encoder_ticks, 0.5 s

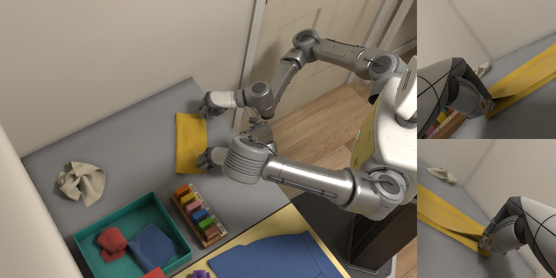R joints 45 44 -67 117 -10 -63 81, 661 -70 23, 51 14 -85, 82 22 53, 0, tips 17 43 135, 18 57 136, 7 48 68, -11 46 60. L joints 104 33 -117 121 -149 95 -40, 605 126 23, 51 14 -85, -82 -22 -53, 0, tips 17 -43 134, 18 -59 135, 7 -49 68, -11 -47 60. Torso joints 577. Base. Camera 452 919 1504, 9 -52 -85, -96 -26 6
2562,2551,1282,3380,1938,1326,2967,0,17,43,135,18,57,136,7,48,68,-11,46,60,3231,2427,715,3424,348,3131,1599,0,17,-43,134,18,-59,135,7,-49,68,-11,-47,60,577,0,0,2048

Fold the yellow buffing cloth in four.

2570,2549,1286,3374,1948,1328,2963,0,17,40,134,18,61,135,7,47,80,-11,43,72,3237,2435,715,3419,349,3119,1591,5,16,-34,135,16,-67,136,7,-48,78,-11,-44,71,577,0,0,2048
